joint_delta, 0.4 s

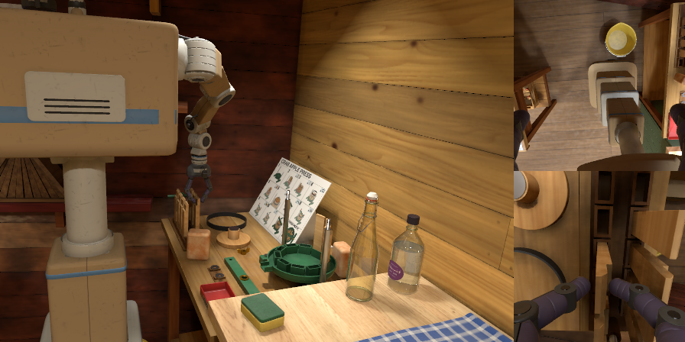R joints 74 29 -126 54 -46 12 33, 433 -381 949, 0 0 -100, -3 100 0, 16, tips 0 -17 146, 0 16 146. L joints 157 -9 -145 70 -54 83 -109, 391 123 1494, 0 0 -100, 0 -100 0, 126, tips 0 75 146, 0 -74 147. Torso joints 760. Base. Camera -1060 -61 1476, 91 -34 -25, -33 -94 6

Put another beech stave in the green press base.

R500500500500500500500484t500506500i500494500 B500500500
